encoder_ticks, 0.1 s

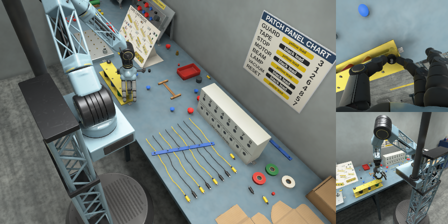R joints -87 50 -47 131 76 36 99, 393 341 106, 0 0 -100, -49 -87 0, 22, tips 0 -25 176, 30 96 176, 0 21 178, -30 95 176. Torso joints 673. Base. Camera -128 -698 1228, 41 51 -76, 82 -57 6
1063,2619,1508,3534,2907,2452,3175,22,0,-25,176,30,96,176,0,21,178,-30,95,176,673,0,0,2048

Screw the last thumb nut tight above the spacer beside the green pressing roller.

1061,2623,1503,3532,2900,2460,3203,8,0,-16,173,30,96,176,0,8,173,-30,95,176,673,0,0,2048
